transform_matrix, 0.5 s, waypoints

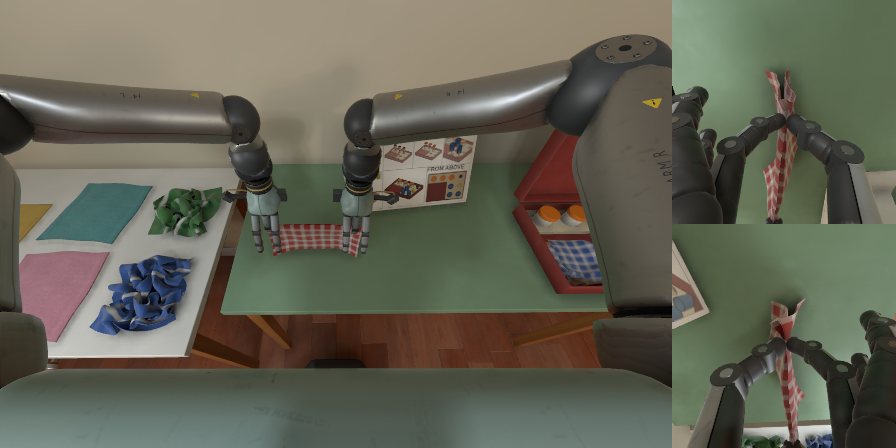R 513 -49 129, 1 1 -100, -100 2 -1, 0, tips 0 -7 146, 23 78 145, 0 10 148, -23 77 145. L 515 172 129, -1 0 -100, 100 -1 -1, 0, tips 0 12 145, 23 -77 145, 0 -6 147, -23 -78 145. Base. Head 0 54. Camera 129 1 669, 58 0 -81, 0 -100 0
right matrix: -0.016 -1.000 0.013 0.513 -1.000 0.016 0.007 -0.049 -0.007 -0.013 -1.000 0.129; gripper: 0.000; thumb: 0.000 -0.007 0.146; index: 0.023 0.078 0.145; middle: 0.000 0.010 0.148; ring: -0.023 0.077 0.145
left matrix: 0.005 1.000 -0.005 0.515 1.000 -0.005 0.004 0.172 0.004 -0.005 -1.000 0.129; gripper: 0.000; thumb: 0.000 0.012 0.145; index: 0.023 -0.077 0.145; middle: 0.000 -0.006 0.147; ring: -0.023 -0.078 0.145
base: 0.000 0.000 0.000
head: -0.001 0.948

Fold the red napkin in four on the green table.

right matrix: -0.014 -1.000 0.013 0.522 -1.000 0.015 0.004 -0.087 -0.005 -0.013 -1.000 0.144; thumb: 0.000 0.002 0.142; middle: 0.000 -0.005 0.141; ring: -0.023 0.078 0.145
left matrix: 0.005 1.000 -0.005 0.524 1.000 -0.005 0.004 0.136 0.004 -0.005 -1.000 0.144; thumb: 0.000 0.003 0.142; index: 0.023 -0.078 0.145; middle: 0.000 0.008 0.141
